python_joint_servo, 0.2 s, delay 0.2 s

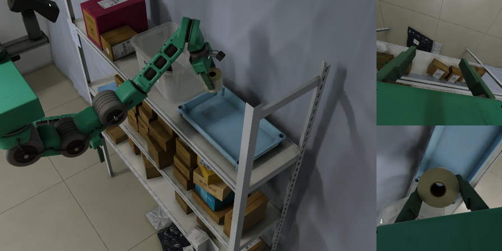R joints 6 68 30 30 44 -138 -89, 697 -347 1592, 32 -17 -93, -73 -68 -13, 71. L joints -26 -23 24 90 36 -110 62, 319 82 1028, 0 0 -100, 0 100 0, 104. Torso joints 631. Base. Camera -66 -1250 2576, 40 56 -72, 80 -59 -1
right.servo_j([0.112, 1.189, 0.528, 0.520, 0.776, -2.412, -1.559])
right.gripper.move(0.071)
left.servo_j([-0.449, -0.397, 0.411, 1.570, 0.626, -1.928, 1.074])
left.gripper.move(0.104)
torso.move(0.631)
base.move(0.000, 0.000, 0.000)

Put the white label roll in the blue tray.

right.servo_j([0.232, 1.156, 0.404, 0.537, 0.695, -2.275, -1.756])
right.gripper.move(0.062)
